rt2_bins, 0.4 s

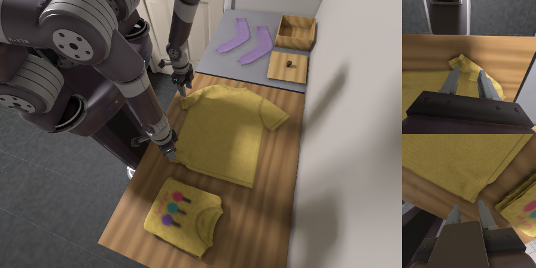R 280 -114 71, -1 0 -100, 71 -70 -1, 43. L 227 196 75, 1 0 -100, 17 99 0, 43. Base. Camera 534 -334 728, -22 44 -87, 94 33 -7

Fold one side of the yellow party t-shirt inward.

0 126 128 127 128 130 130 137 128 128 128 128 128 128 137 128 128 128
